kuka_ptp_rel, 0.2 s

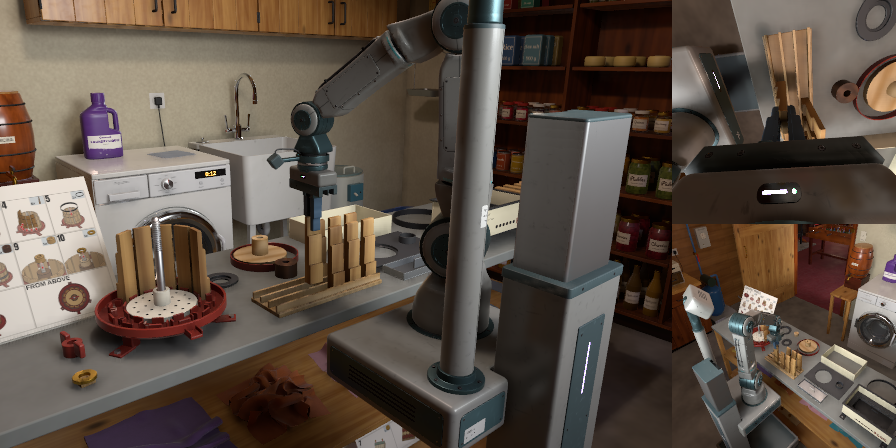R joints -28 -4 -8 130 -1 54 -68, 359 107 936, 0 0 -100, 100 -3 0, 9. Torso joints 402. Base. Camera -539 772 1265, 74 -61 -28, -63 -78 1

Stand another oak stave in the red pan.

PTP_REL {A1 -2.18, A2 2.50, A3 3.92, A4 -4.53, A5 0.72, A6 1.97, A7 17.18}
GRIP(0.4)
